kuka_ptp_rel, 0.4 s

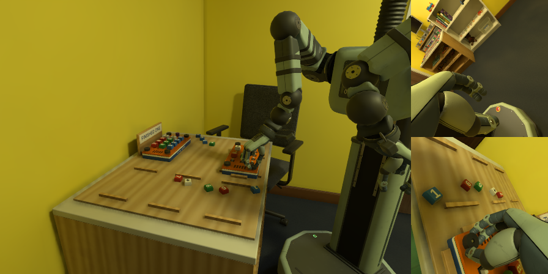R joints 122 -9 20 127 38 33 46, 428 -155 53, 0 1 -100, 95 -30 -1, 14, tips 10 26 104, 22 54 105, 4 51 104, -9 36 47. L joints 128 15 34 111 68 -48 129, 358 239 151, 1 0 -100, 86 -50 1, 35, tips 12 -15 104, 20 -63 105, 6 -63 105, -9 -34 56. Torso joints 711. Base. Camera 948 436 433, -45 -83 -33, -88 48 0

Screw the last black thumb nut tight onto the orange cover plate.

R: PTP_REL {A1 0.05, A2 -0.02, A3 -0.09, A4 0.25, A5 -0.11, A6 0.46, A7 -0.21}
R: GRIP(18.4)
R: SET_thumb({thumb_x -10.9, thumb_y -22.1, thumb_z 8.1})
R: SET_index({index_x 3.0, index_y 13.9, index_z 4.4})
R: SET_middle({middle_x -0.2, middle_y 8.3, middle_z 2.3})
L: PTP_REL {A1 0.05, A2 0.07, A3 0.03, A4 0.13, A5 -0.01, A6 0.05, A7 0.07}
L: GRIP(35.2)
